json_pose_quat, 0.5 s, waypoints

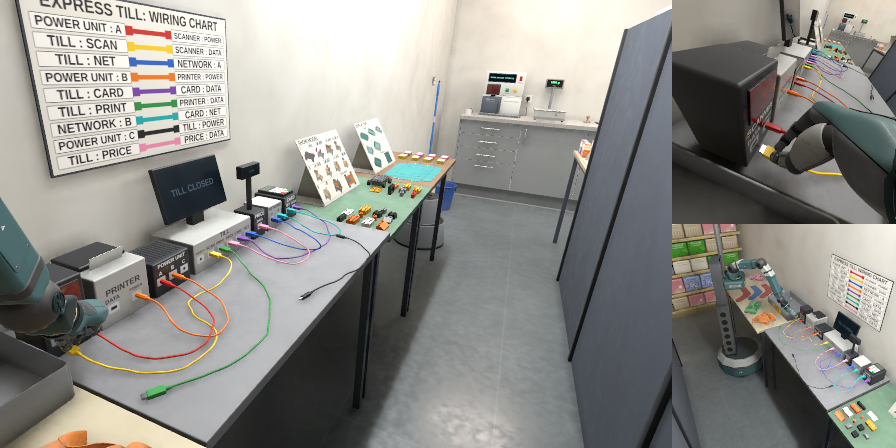R 613 -388 846, 46 17 -87, 31 -95 -3, 0, tips 16 37 124, 17 52 124, 6 45 63. Base. Camera -150 -241 1343, 63 -69 -36, -73 -68 5
{"arm": {"position": [0.613, -0.388, 0.846], "rotation": [0.052, -0.956, -0.150, -0.247], "gripper": 0.000, "thumb": [0.016, 0.037, 0.124], "index": [0.017, 0.052, 0.124], "middle": [0.006, 0.045, 0.063]}, "base": [0.000, 0.000, 0.000]}

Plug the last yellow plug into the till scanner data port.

{"arm": {"position": [0.563, -0.418, 0.849], "rotation": [0.034, -0.962, -0.131, -0.238], "thumb": [0.016, 0.042, 0.122], "index": [0.018, 0.048, 0.122], "middle": [0.006, 0.045, 0.064]}}
